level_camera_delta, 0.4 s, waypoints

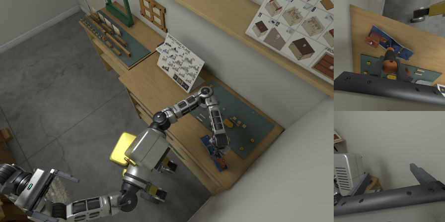R -368 638 31, 92 24 -31, -30 -7 -95, 110. L 226 1136 330, 9 99 8, -71 0 71, 31. Base. Camera 1321, -6 88 46, 100 7 0

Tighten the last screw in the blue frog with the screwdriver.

R501500500 L500504499499527501469 B500500500
